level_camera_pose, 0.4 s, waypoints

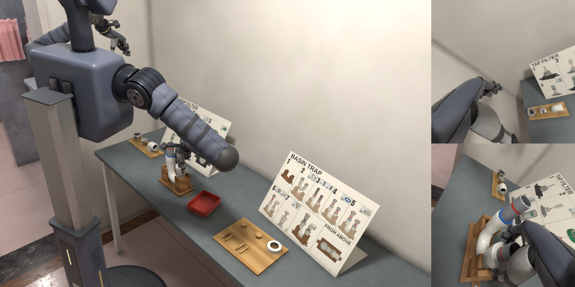R -132 868 1293, 0 100 0, -31 0 95, 46, tips 12 15 124, 25 75 126, 6 77 125, -10 42 56, -22 41 51. L -440 456 1599, 0 100 0, -48 0 -88, 96, tips 15 12 123, 21 -106 124, 4 -106 125, -13 -107 122, -28 -104 102. Base. Camera 1001, 2 50 87, 100 -3 0
R467717573500600500469500595046t500500500i500500500m500500500r500500500l500500500 L390614650500600500452500412096t500500500i500500500m500500500r500500500l500500500 B500500500

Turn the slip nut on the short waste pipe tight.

R467717573500600501494499600032t507527494i498488497m499485496l500501499
